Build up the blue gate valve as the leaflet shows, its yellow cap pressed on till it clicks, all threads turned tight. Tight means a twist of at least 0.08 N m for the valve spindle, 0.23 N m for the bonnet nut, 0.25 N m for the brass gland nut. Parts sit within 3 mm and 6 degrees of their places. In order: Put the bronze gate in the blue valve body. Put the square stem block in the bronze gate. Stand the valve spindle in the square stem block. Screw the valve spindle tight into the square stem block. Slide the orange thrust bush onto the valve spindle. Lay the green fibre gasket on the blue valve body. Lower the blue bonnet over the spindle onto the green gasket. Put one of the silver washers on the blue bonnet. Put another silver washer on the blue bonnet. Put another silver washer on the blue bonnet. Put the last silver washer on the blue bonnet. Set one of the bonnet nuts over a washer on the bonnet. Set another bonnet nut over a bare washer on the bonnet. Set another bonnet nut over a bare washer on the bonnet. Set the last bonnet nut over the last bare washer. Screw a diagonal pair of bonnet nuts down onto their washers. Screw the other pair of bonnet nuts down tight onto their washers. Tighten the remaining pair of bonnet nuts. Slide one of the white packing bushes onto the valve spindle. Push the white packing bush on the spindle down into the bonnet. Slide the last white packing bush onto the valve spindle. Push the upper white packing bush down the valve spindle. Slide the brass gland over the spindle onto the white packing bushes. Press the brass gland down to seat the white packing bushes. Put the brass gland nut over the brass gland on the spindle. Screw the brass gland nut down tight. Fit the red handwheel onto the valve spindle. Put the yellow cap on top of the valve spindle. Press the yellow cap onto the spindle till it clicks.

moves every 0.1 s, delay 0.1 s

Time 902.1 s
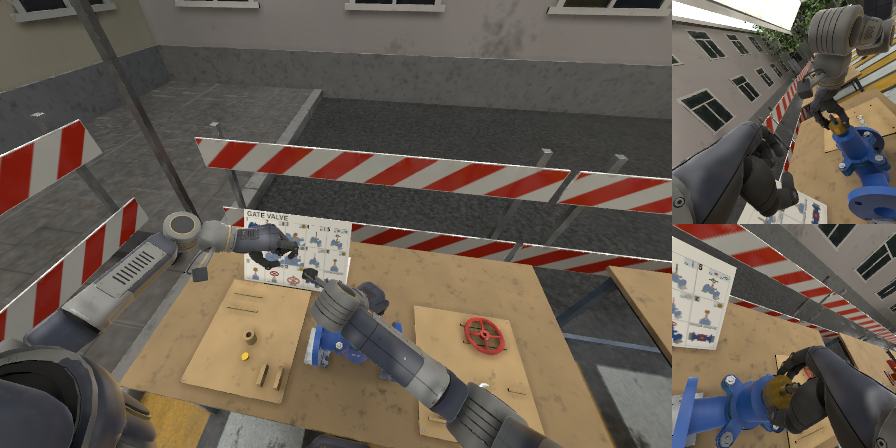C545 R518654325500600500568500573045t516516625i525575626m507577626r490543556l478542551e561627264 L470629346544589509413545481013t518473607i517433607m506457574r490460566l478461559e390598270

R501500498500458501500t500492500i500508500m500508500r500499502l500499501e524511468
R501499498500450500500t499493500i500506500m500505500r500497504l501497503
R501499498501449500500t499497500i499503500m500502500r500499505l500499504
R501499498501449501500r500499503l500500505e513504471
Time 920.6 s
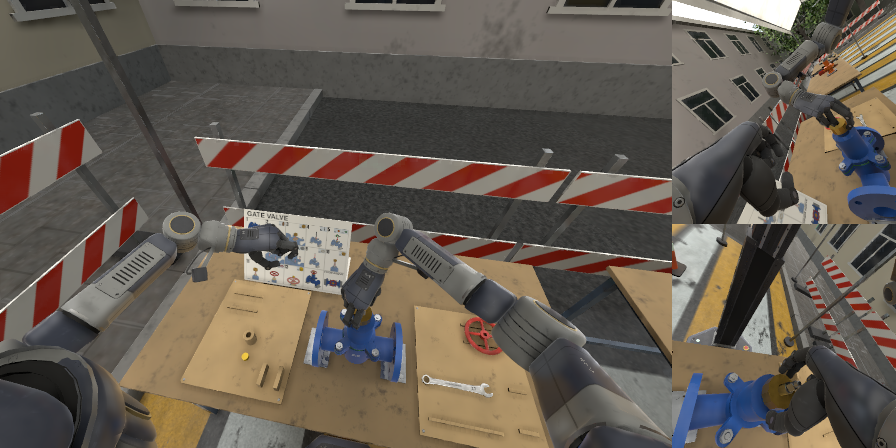C545 R518654325500600500436500423056t515511624i524582625m507583626r490540566l478539559e580601288 L470629346544589509413545481013t518473607i517433607m506457574r490460566l478461559e391598270

hold
R501500499500500500500
R501500499
hold
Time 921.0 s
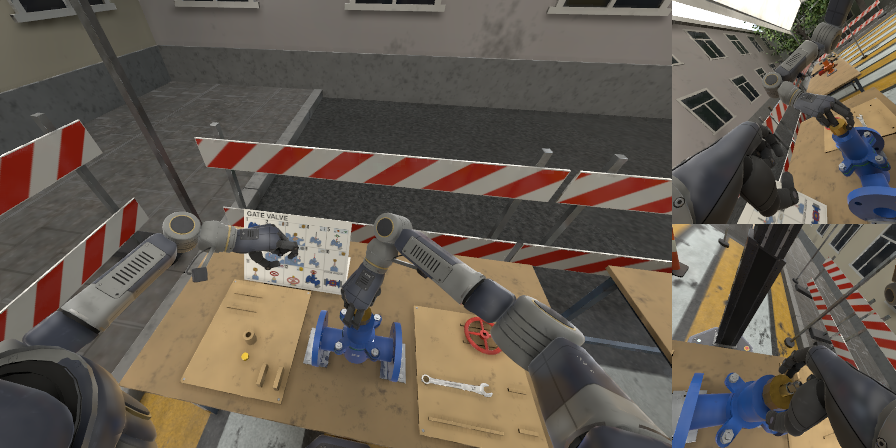C545 R518655325500600500436500423056t515511624i524582625m507583626r490540566l478539559e579601289 L470629346544589509413545481013t518473607i517433607m506457574r490460566l478461559e390598270

hold
Rt500504500i499496500m500495500
R501499498501501500500t500505500i499495500
Rt500505500i500495500m500495500
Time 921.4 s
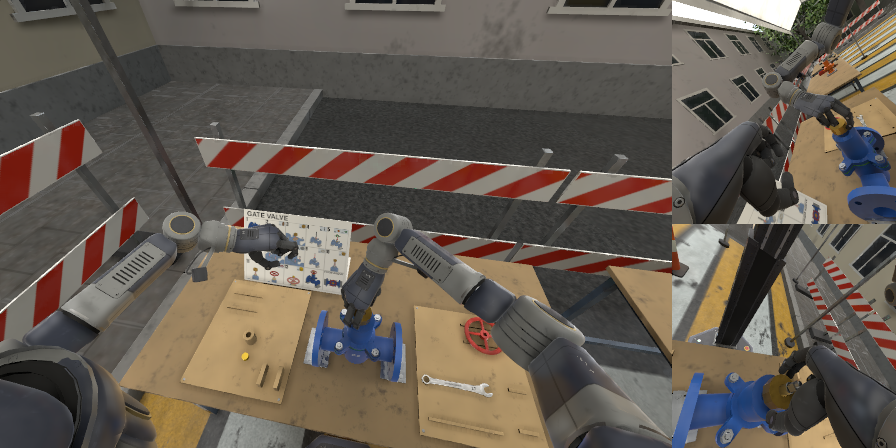C545 R518655325500600500436500423052t515513624i524580625m507580626r490540566l478539559e579601289 L470629346544589509413545481013t518473607i517433607m506457574r490460566l478461559e390598270

R501500499500501500500t500504500i500495500m500494500
R500500499500502500500t500504500i500495500m500494500
R500500499500506500500t500499500i500500501m500499500
R501500499500524500500t500508499i500498500m499497499r500501499
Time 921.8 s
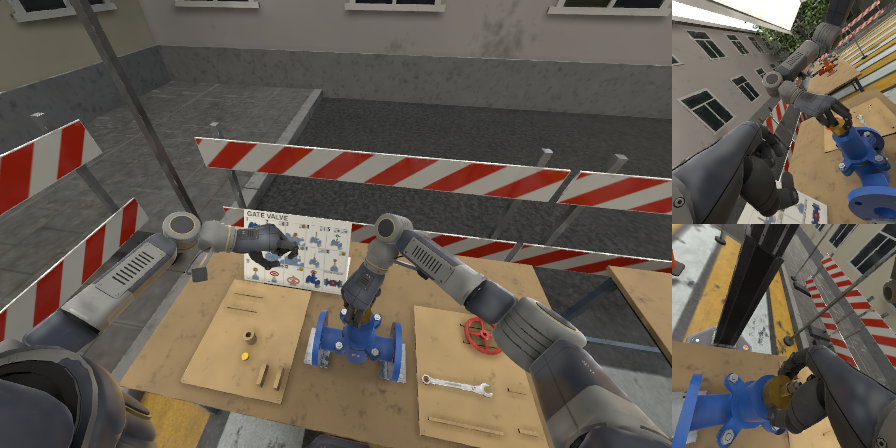C545 R518655325500600500434500425045t515516625i524575625m507576626r490540566l478539559e580601288 L470629346544589509413545481013t518473607i517433607m506457574r490460566l478461559e390598270

R501500499500542500500t501516497i499494498m499493497r500500497l501500497e526521469
R502500498501550500500t502522495i499489497m499489496
R501499498501552500500r500500497
R500499498500552500500t502521496i499488498m500487497r500500497l501501497
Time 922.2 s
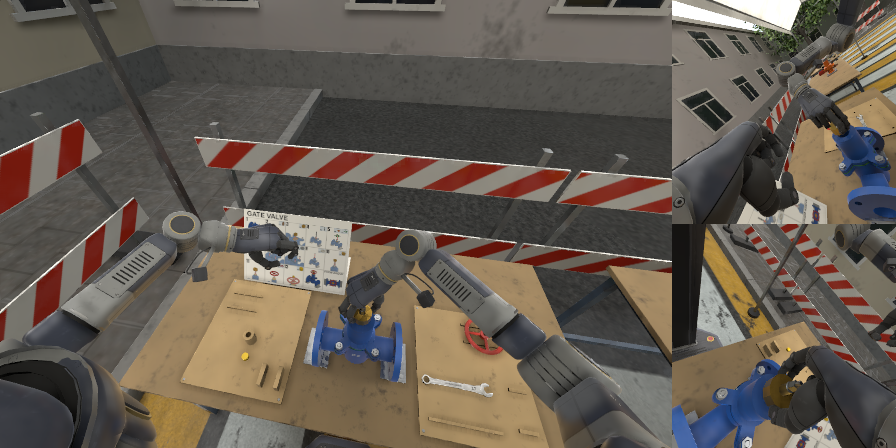C545 R518655325501600500402501479042t514519624i524575625m506576625r490540563l479539557e588610276 L470628346544589509413545481013t518473607i517433607m506457574r490460566l478461559e390597270

R500499498500552500500r500500497
R500499498500552500500t503520496i498488498r500500497
R500499498500552500500r500500497l500500498
R500499499501552500500
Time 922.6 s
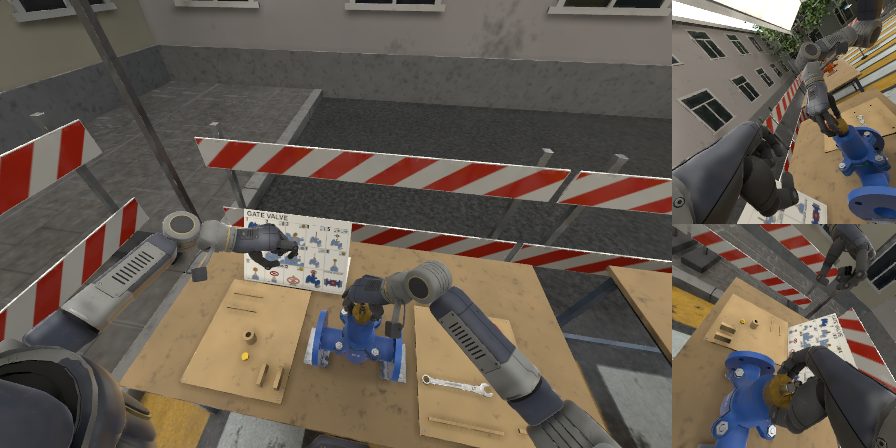C545 R518655325500600499417501556042t514518624i524575625m506576625r490540560l479540554e589622256 L470628346544589509413545481013t518473607i517433607m506457574r490460566l478461559e390597270

R500499499501552500500
R500499499500552500500r500501498l500501498e470512491
R500499499500552499500
R500499499500552499500
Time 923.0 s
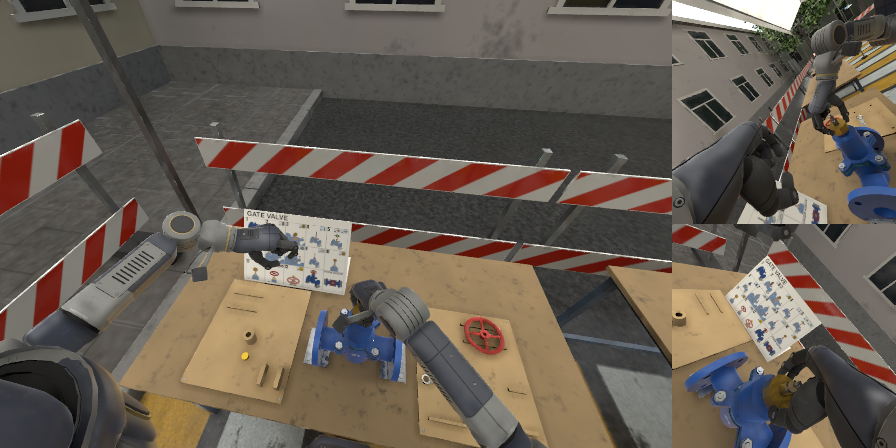C545 R518655325499600499482500598042t515518624i524575625m506575626r491540557l479540552e575631246 L470628346544589509413545481013t518473607i517433607m506457574r490460566l478461559e390598271

R500499499500552499500t502521495r499502499l500501499
R500499499500552499500e479488544
R500499499500548499500
R500498499500530499500
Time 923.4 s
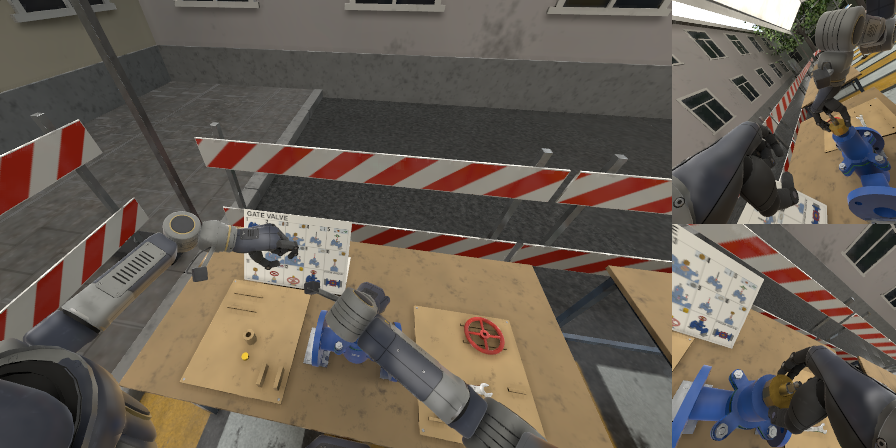C545 R518655325499600500557500582042t514518624i524574625m506575626r490542556l478542551e566629259 L470629346544589509413545481013t518473607i517433607m506457574r490460566l478461559e390598271

R500498498500511499500
hold
hold
Rt504522496r500501500
